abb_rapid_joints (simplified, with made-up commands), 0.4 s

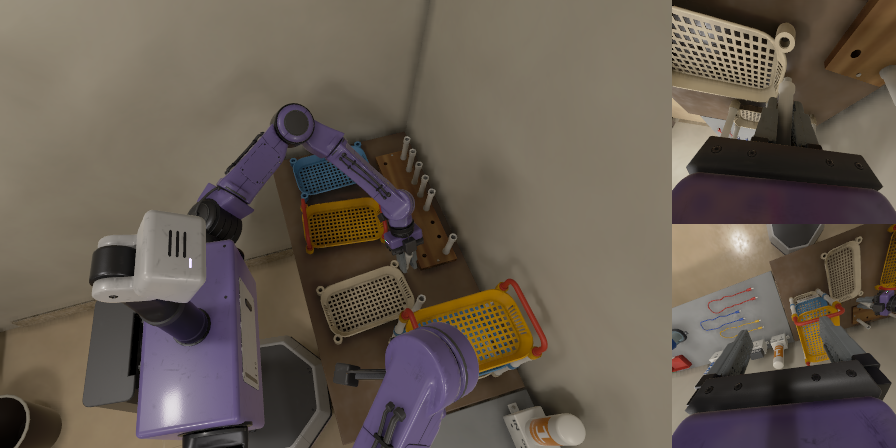R joints 155 36 67 89 16 -142 107, 390 -167 1398, 0 0 -100, 0 100 0, 94. L joints 114 47 38 96 -32 -41 -51, 542 199 951, 13 -48 -87, 97 25 1, 21. Torso joints 833. Base. Camera 292 -225 2051, 5 47 -88, 99 -15 -2
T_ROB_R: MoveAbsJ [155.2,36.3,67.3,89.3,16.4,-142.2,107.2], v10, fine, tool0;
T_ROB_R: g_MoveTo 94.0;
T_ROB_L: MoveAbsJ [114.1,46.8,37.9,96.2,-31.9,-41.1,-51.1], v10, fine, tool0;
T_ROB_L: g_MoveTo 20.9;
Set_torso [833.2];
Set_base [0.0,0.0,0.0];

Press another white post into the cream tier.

T_ROB_R: MoveAbsJ [155.1,36.5,67.4,89.6,16.1,-142.0,107.1], v10, fine, tool0;
T_ROB_L: MoveAbsJ [117.9,46.1,36.6,112.6,-40.1,-37.4,-50.6], v300, fine, tool0;
T_ROB_L: g_MoveTo 0.0;
Set_torso [834.3];
